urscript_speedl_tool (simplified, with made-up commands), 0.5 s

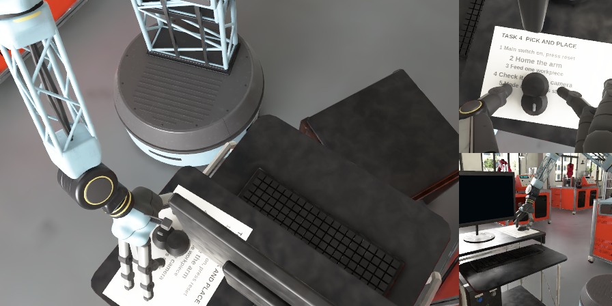R -181 987 217, 38 91 -18, -44 1 -90, 89, tips 0 -58 176, 30 125 157, 0 54 178, -30 125 157. Camera 1760, -4 92 39, 100 5 0

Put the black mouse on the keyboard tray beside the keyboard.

speedl(in_tool([-0.003, 0.001, 0.020, 0.00, 0.00, 0.00]), a=5)
rq_move(159)
set_thumb([0.000, 0.025, 0.000])
set_index([0.000, 0.000, 0.000])
set_middle([0.000, -0.029, -0.001])
set_ring([0.000, 0.000, 0.000])
